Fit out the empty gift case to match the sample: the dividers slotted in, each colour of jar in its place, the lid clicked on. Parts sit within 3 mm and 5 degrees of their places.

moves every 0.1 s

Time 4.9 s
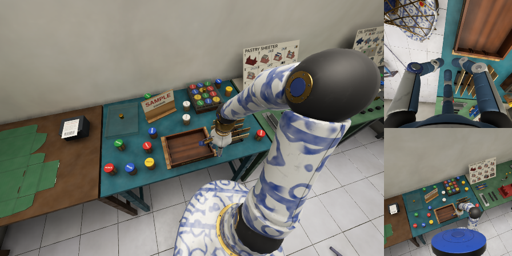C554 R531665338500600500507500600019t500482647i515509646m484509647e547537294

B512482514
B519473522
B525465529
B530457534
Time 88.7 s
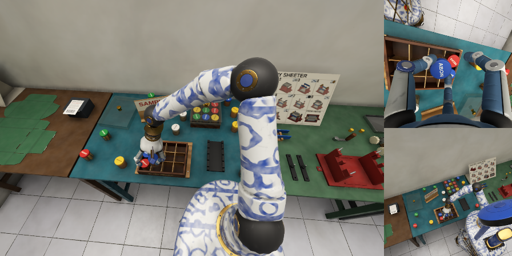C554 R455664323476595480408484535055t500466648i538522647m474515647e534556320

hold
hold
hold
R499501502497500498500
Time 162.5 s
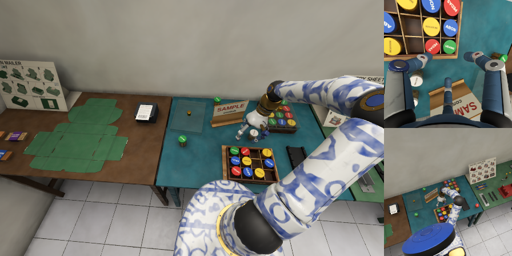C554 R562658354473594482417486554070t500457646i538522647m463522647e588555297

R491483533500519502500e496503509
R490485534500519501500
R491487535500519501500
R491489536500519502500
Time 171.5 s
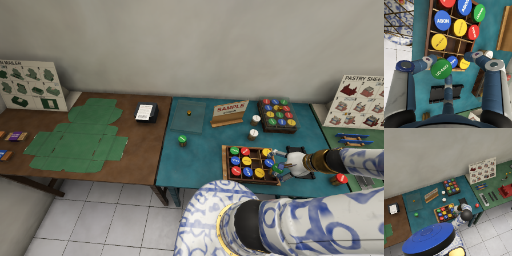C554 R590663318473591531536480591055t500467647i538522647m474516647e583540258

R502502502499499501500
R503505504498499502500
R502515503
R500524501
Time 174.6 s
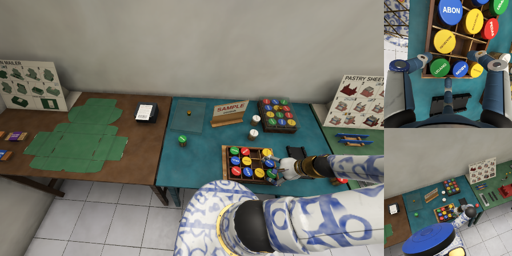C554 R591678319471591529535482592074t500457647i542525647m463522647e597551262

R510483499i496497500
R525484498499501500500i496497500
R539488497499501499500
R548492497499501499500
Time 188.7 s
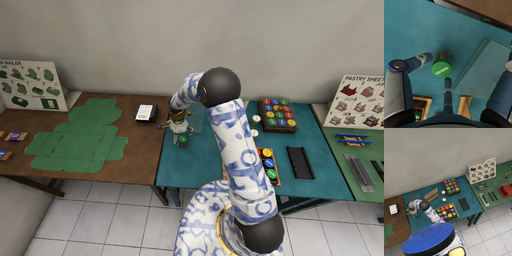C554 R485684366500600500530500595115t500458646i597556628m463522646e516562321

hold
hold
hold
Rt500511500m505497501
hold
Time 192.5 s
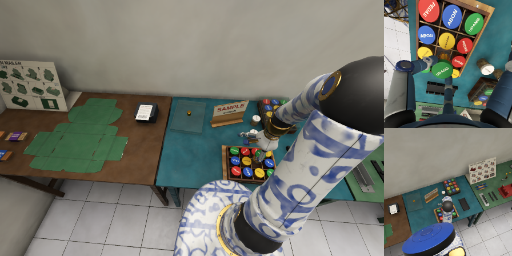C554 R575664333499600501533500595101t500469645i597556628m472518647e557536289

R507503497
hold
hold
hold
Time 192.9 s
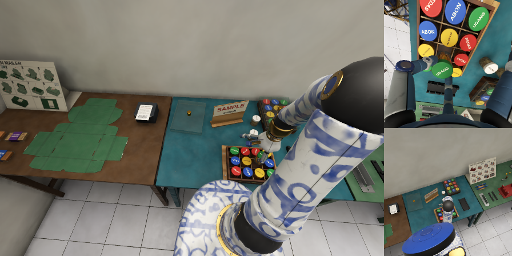C554 R577665332500600500533500594101t500469645i597556628m472518647e558537289

hold
R501502501
R501505502
R501514501
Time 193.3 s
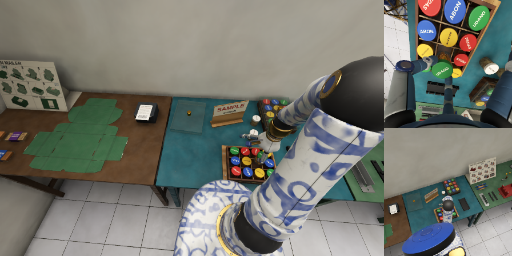C554 R578667333500600500533500594101t500469645i597556628m472518647e559537290

R500524500
R500528500
R500527501
R500522500500500500500
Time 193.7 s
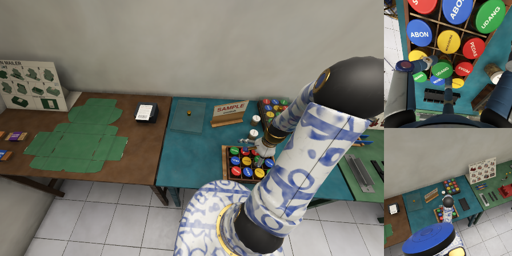C554 R578678333500600500533500594101t500469645i597556628m472518647e563543299

R500516500
R500508500
hold
hold
hold
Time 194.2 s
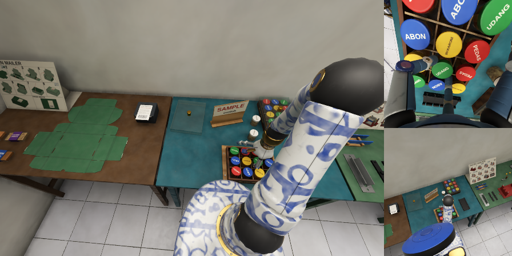C554 R578682333500600500533500594101t500469645i597556628m472518647e565545303

hold
R499502500
R499503500
R500502500
hold
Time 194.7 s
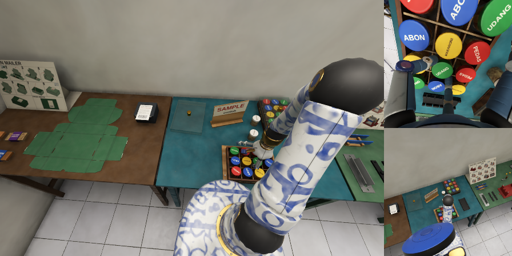C554 R578682333500600500533500594101t500469645i597556628m472518647e565546303

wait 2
Rt500490500m494504500
hold
Rt500490500m494504500
Rt500494500m495502500
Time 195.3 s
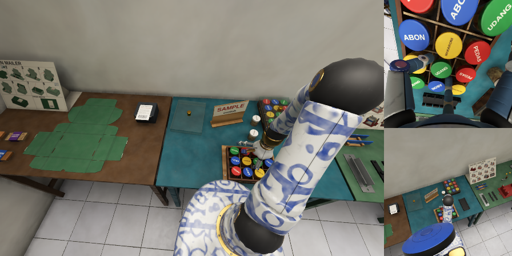C554 R578682333500600500533500594111t500460645i597556628m467521647e565546303

Rt500498501m498500500
Rt500500501m500498499
Rt500502501
Rt500502500
Rt500502499
Rt500502499
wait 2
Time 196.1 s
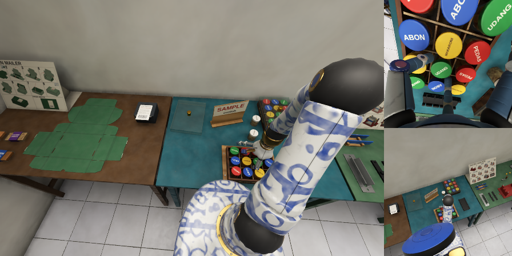C554 R578682333500600500533500594110t500461646i597556628m466520646e565546303

R500496500
R500491500
R500486500
R500484500
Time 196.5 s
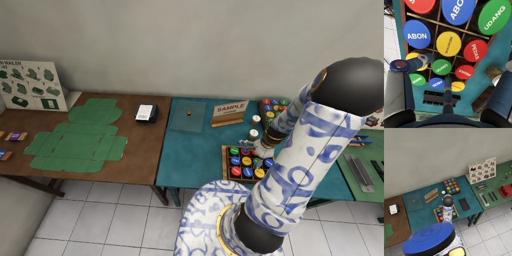C554 R578679333500600500533500595110t500461646i597556628m466520646e564544301

R500490500
hold
hold
hold
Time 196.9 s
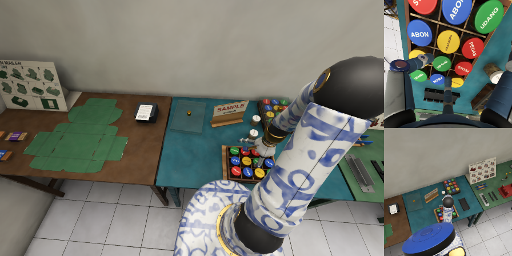C554 R577677333500600500533500595110t500461645i597556628m466520646e563542299

R489497506500499501500t500496501i476486517m496502500
R478495513i467481519
R468495520500497500500i467481516
R461495524500495500500t500494500i478487506
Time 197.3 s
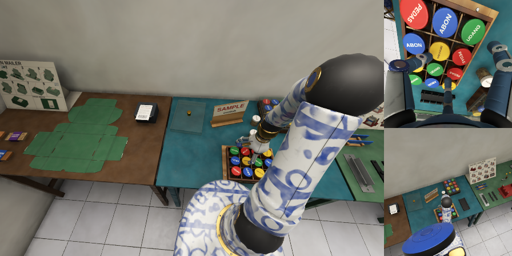C554 R569675338499600500530500595094t500458646i569540645m463521646e558542300

R457495526500494500500t500494500i486492502
R456496528500494500500t500496500i488493501
R457497530500494500500t500503500i488493500e485506513
R458497531500494501500i489494500e486508514
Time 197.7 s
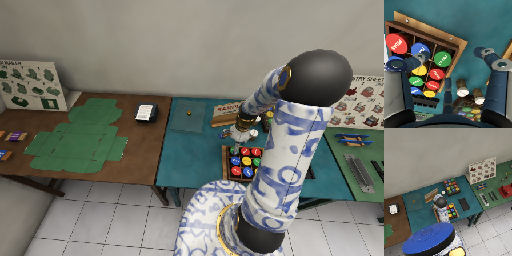C554 R553673348500600499523501597086t500452646i554531647m463522646e550544305

R459497531501494501500i490494500e484509515
R459498531501494500500i489494500e484511517
R459499533500494500500t500502500i498499500m502499500e484513518
R460499534500494501500t500508499i493496500m509495499
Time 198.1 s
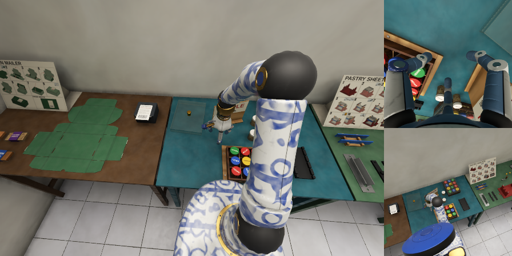C554 R532672364500600499513501599073t500457646i541524646m463521646e542548313

R462499535501494501500t500501500i497498500m500500501
R463500536501494500500t500498500i496497500m498501500
R464500537501494500500
R465501539501494500500
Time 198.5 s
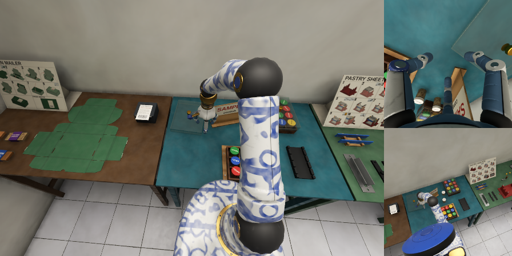C554 R516672379500600499504501600069t500458646i538522647m464521647e535557322

R467501540501494501500
R469502540501494501500i499500500
R473502539501494500500
R477502538501495500500
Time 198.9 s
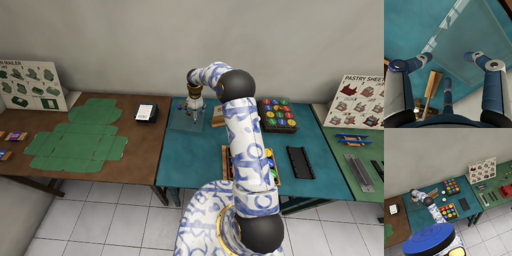C554 R502673397499600498494501600070t500457646i538522647m463521646e528571331

R482502534501496500500
R487502528501497500500
R491502522
R494501515
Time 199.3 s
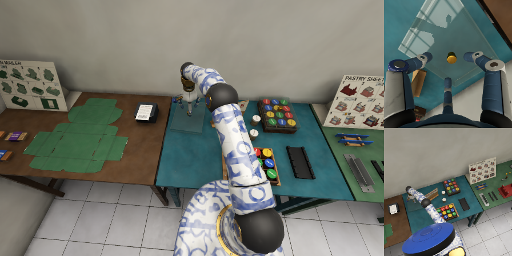C554 R495674409500600499490501599070t500457646i537522647m463521646e523587337

R497500508
R500500503
hold
R501500500500499500500
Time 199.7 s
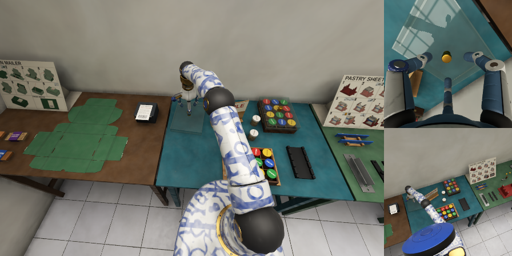C554 R495674411499600499490501599070t500457646i537522647m463521646e522590338

hold
hold
R500506499t500502500i498499500m502499500
R501513499t500508500i493496500m507496500
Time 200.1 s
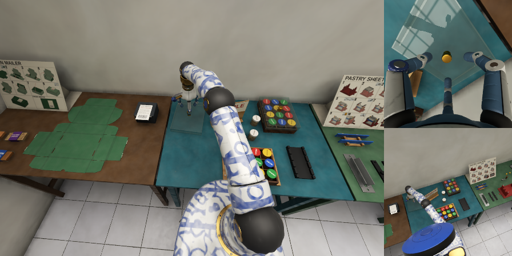C554 R495675411499600499489501599070t500457646i537522647m463521646e522590338

R502517499500501500500t500512500i490494500m510494500
R501516499t500512500i490494500m510494500
R500513499t500502499i496498499m503498499
R500510499t500510497i487492495m513492495
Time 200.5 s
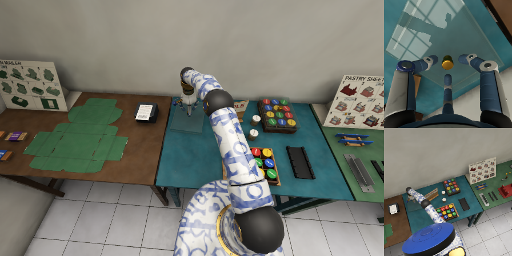C554 R495682411500600499490501599047t500469646i528516647m473516646e522593339

Rt500503500i497498500m503498500
R501501500t500506499i493496498m507496498
Rt500513496i485491494m515492494
Rt500500501i499500501m500500501
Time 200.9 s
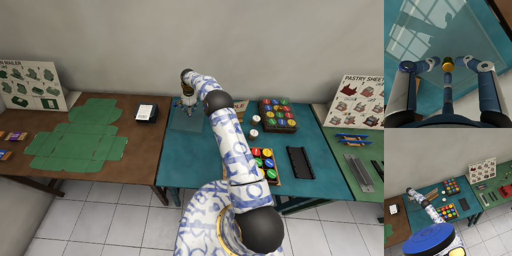C554 R495683411500600499490501599034t500474645i521512645m479512644e522594339

Rt500505499i494496498m506497498
Rt500508497i488494494m511494495
R500498500t500519492i478487487m522488488
R500489500t500518492i479488487m521488488
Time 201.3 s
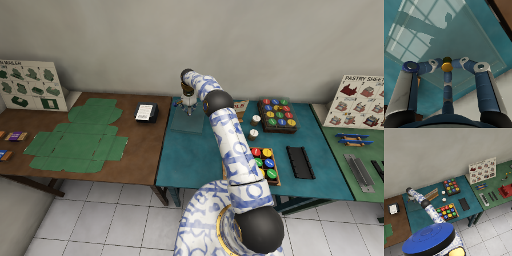C554 R495683411500600499490501599018t500481644i514508643m486508642e522594339

R500478500t500518491i479488487m521488487
R500466500i478488486m521487486
R500456500
R500449499500502500500
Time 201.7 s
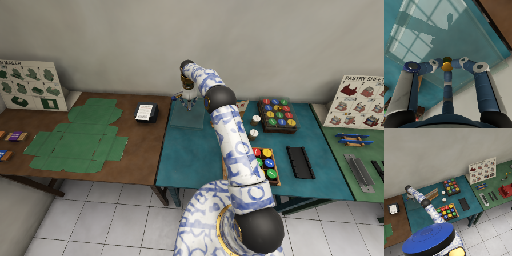C554 R495672411499600499490501599017t500481644i514508643m486508643e522587337

R501445497500505500500t500518490
R505446492500510500500
R511451486500515500500
R520458478500518500500
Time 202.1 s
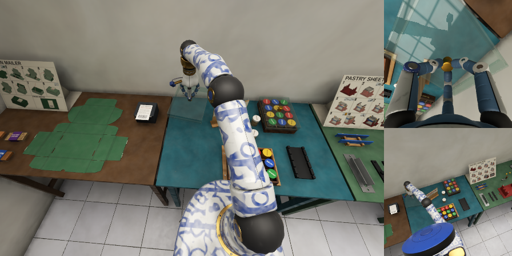C554 R497649408499600500501500600017t500481644i514508643m486508643e524573332

R527466472500519500500
R532475467499519500500
R536484464499519500500
R537491462499519500500
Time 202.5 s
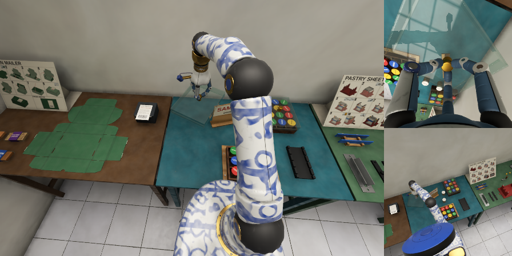C554 R511636394499600500532500595017t500481644i514508643m486508643e532553318

R539496461499519500500
R539501462499518500500
R540505462499518500500
R539508462499519500500
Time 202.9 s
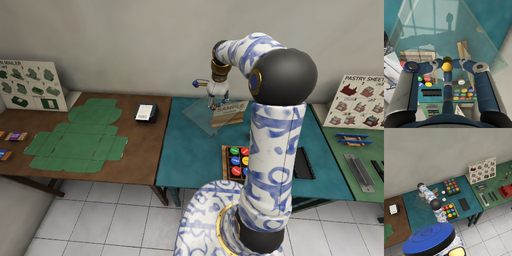C554 R528636377498600501558500582017t500481644i514508643m486508643e538542303

R539510462499519499500
R539512463499518499500
R538513463500518500500
R537515463500519500500
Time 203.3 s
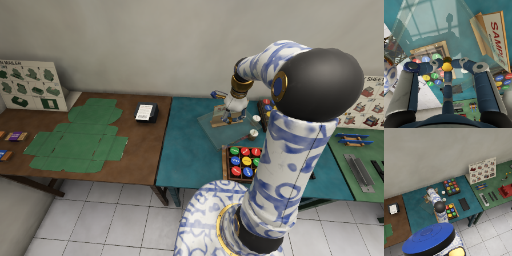C554 R545641361499600501578500562017t500481644i514508643m486508643e542536292

R537517462499519500500
R537519463499518500500
R536521464499518499500
R533522466499517499500
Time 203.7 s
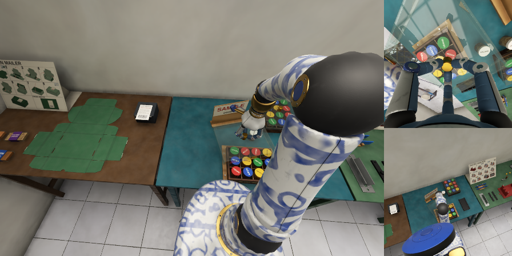C554 R561650345499600501593501538017t500481644i514508643m486508643e546534286

R530522469500515500500
R524521473500512500500
R518519478500508499500
R512515485500505499500
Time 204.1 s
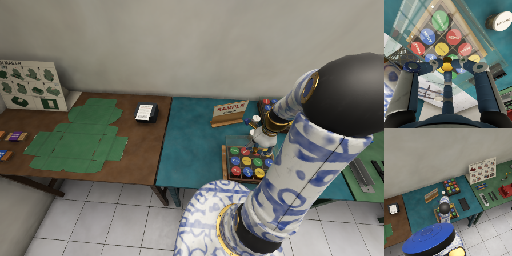C554 R572659333499600501598501520017t500481644i514508643m486508643e549534287

R507512490499503500500
R503507495
hold
R499500500
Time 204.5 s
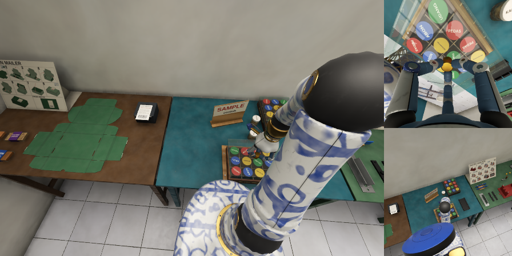C554 R574663331499600500599501517017t500481644i514508643m486508643e550535289

hold
hold
hold
hold
R503499503496501502500
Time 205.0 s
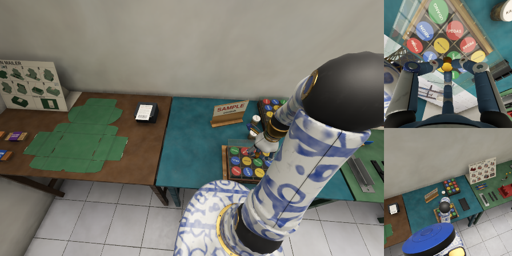C554 R574663331499600500599501517017t500481644i514508643m486508643e550535289

R506501505493502504500
R505508505495502503500
R502513502
R499513499
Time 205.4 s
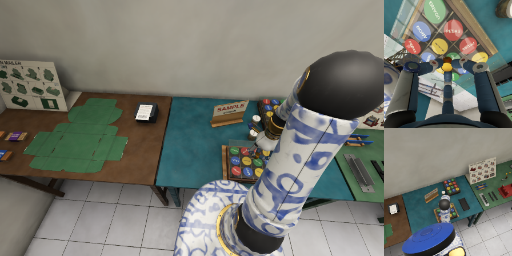C554 R575667332495600494599506515017t500481644i514508643m486508643e553538296

R499511499
R500506500
hold
hold
hold
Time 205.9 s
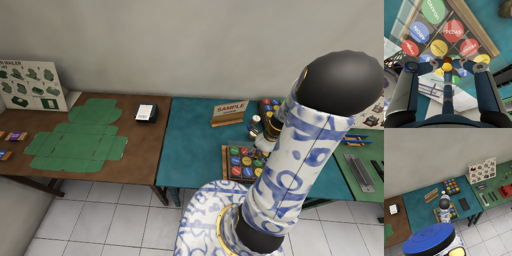C554 R575669332495600494599505515017t500481644i514508643m486508643e554540298

R500500500
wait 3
R500503500
R499506500499500501500
R498504499
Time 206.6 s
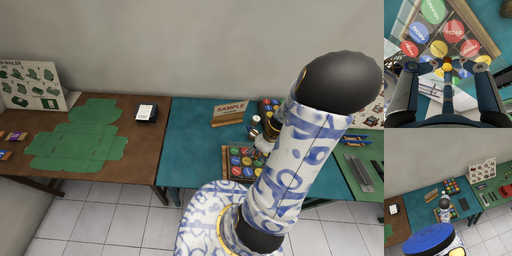C554 R575671332495600493599506515017t500481644i514508643m486508643e554541299

R497501498
R496502497501500499500
R497504498503500498500
R499504498503500498500
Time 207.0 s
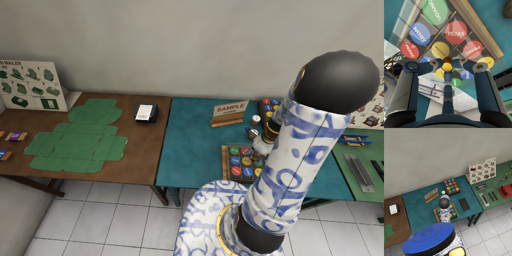C554 R574672331496600495599505515017t500481644i514508643m486508643e554540299

R500502499502500498500
R500501500
hold
hold
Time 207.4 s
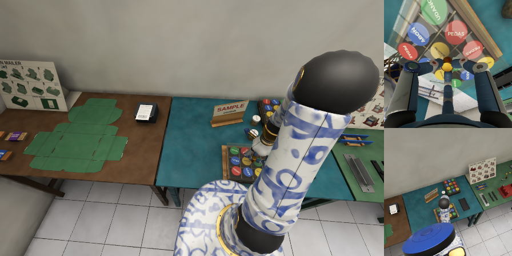C554 R574673331498600497599502515017t500481644i514508643m486508643e553540299

hold
R501500500501500501500
R501501499502500501500
R501501499502500501500
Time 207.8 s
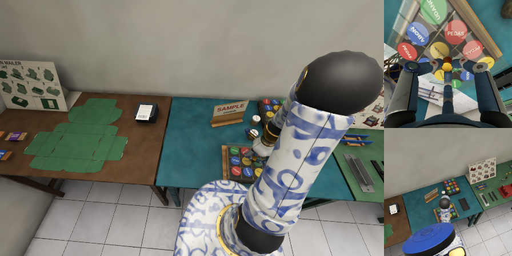C554 R574674331497600498599503515017t500481644i514508643m486508643e554540299

R500500499502500501500
R500500499
hold
hold
R501504500
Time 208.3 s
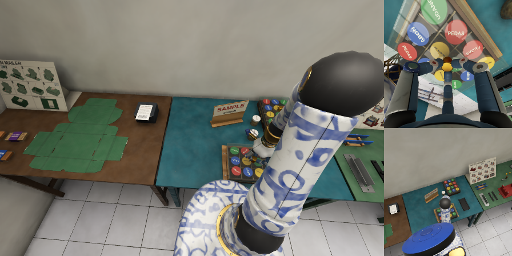C554 R574674331496600500599504515017t500481644i514508643m486508643e555540298

R501509500
R501512500i479488487m521487486
R500515500
R500514500
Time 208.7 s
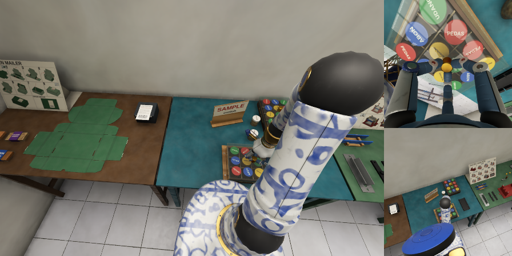C554 R575675331496600500599503515017t500481643i514507642m486507642e557541300

Ri479489487m521489488
hold
hold
R500507500
R500502499
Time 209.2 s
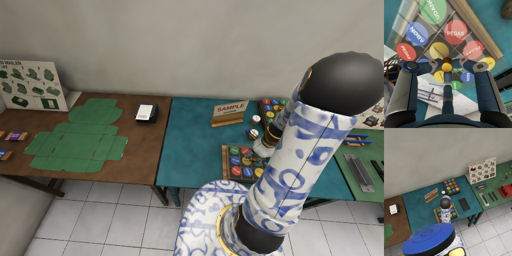C554 R574674331496600500599504515017t500481643i514507642m487507642e556541299

R500500499
R500499500
R500499500
hold
Rt500518491i478488486m521488486
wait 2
R501499500
R501498500
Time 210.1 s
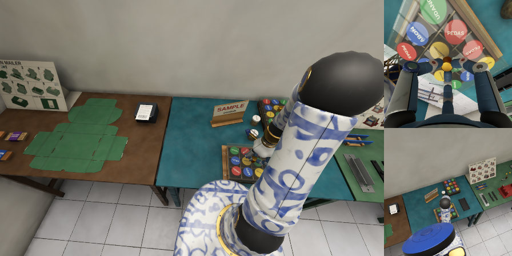C554 R574674331496600500599504515017t500481644i514507643m487507643e556540298

hold
R500498500
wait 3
R500499500t500510496i488493494m511494494
R500500499t500499500i499500500m501500500
Ri501500500m499500500
R500500500t500499500i501501500m499501500
R500500500t500499500i501501500m498501500
R500499500t500498500i502501500m498501500
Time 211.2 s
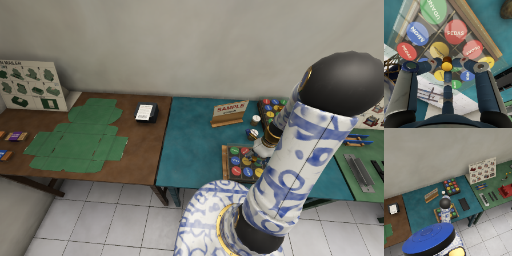C554 R574674331496600500599504515023t500478645i516509644m484509644e556540298

Rt500490500i510506501m490506501
R500499500t500490501i511507502m489506502
R500498500m490506502
R500496500t500497501i506504501m494504502
